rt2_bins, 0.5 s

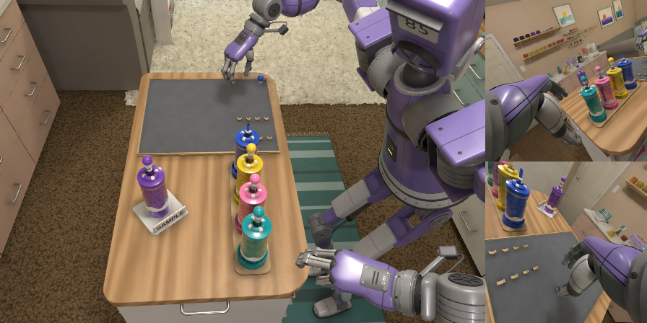R 381 -378 141, 1 0 -100, 91 42 1, 43, tips 15 18 125, 24 76 126, 6 76 126, -10 40 66. L 381 321 224, 21 -36 -91, -80 47 -38, 85, tips 15 4 124, 24 -97 125, 7 -97 125, -10 -40 66. Base. Camera 622 542 849, -18 -62 -76, -97 23 5

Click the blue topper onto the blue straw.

0 74 62 94 129 128 117 139 128 128 128 128 128 128 128 128 128 128 128 128 128 128 128 128 128 128 28 128 128 128 128 128 128 128 128 128 128 128 128 128 128 128
